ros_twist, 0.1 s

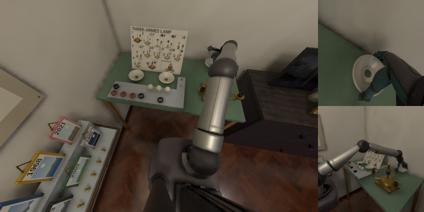R 802 -163 842, 0 0 -100, 100 -10 0, 96, tips 16 -20 118, 21 113 120, 4 105 125, -13 106 121, -28 103 103. Base. Camera 10 163 1426, 49 7 -87, 14 -99 0

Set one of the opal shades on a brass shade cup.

twist: {linear: {x: -0.127, y: -0.014, z: 0.194}, angular: {x: 0.00, y: -0.02, z: 0.24}}
gripper: {position: 0.096}
thumb: {thumb_x: 0.000, thumb_y: 0.000, thumb_z: 0.000}
index: {index_x: 0.000, index_y: 0.000, index_z: 0.000}
middle: {middle_x: 0.000, middle_y: 0.000, middle_z: 0.000}
ring: {ring_x: 0.000, ring_y: 0.000, ring_z: 0.000}
little: {little_x: 0.000, little_y: 0.000, little_z: 0.000}
cmd_vel: {linear: {x: 0.000, y: 0.000}, angular: {z: 0.00}}
